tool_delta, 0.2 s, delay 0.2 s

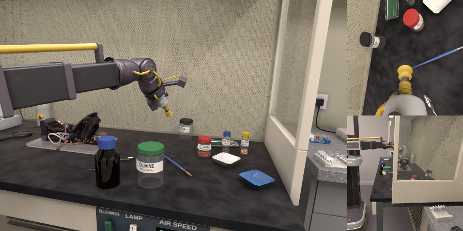R -10 171 761, 42 78 46, 26 39 -89, 40. Camera 337, 1 22 97, 100 -3 0

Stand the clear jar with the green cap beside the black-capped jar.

R466587441481480499500
